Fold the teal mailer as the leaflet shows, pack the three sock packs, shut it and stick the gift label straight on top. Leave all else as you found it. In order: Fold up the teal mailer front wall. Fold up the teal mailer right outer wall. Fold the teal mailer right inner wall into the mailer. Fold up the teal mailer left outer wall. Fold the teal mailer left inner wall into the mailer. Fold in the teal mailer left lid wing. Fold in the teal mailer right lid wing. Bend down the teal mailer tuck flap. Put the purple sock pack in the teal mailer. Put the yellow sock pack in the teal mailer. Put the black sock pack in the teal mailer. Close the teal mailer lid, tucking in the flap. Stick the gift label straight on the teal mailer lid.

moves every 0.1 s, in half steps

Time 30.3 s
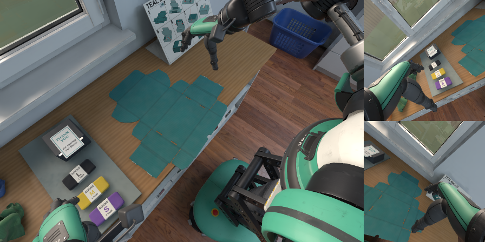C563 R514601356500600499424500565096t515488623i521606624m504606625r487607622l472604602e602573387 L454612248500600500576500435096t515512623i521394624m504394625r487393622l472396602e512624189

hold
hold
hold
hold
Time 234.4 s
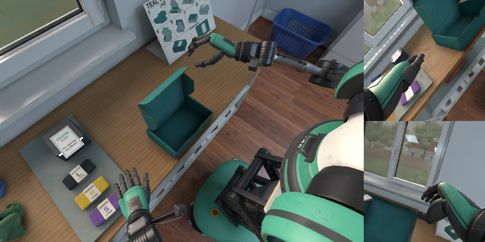C563 R513617371425566499442436550030t515524624i521569625m504569625r487570622l472572609e641635371 L469668263499600503550503414028t555396574i527356597m504350607r482355597l460377585e530615171

L423498461497484501500
L419498466497484501500e469486509
L417498469496484498500m500501500
L415498473496484498500m500497496
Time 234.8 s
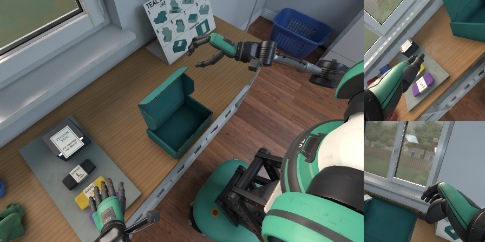C563 R513617371425566499442436550030t515524624i521569625m504569625r487570622l472572609e641635371 L452667256500600501560501420027t555396574i527356597m504351608r482355597l460377585e525613173

L416500477498486499500
L414498481498486499500
L418498485498486499500
L447498490
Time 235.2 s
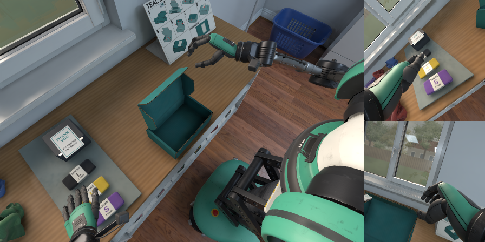C563 R513617371425567499442436550030t515524624i521569625m504569625r487570622l472572609e641635371 L437667252501600500567500426028t555396574i527356597m504350606r482355597l460377585e514607177

L479500497
hold
hold
hold
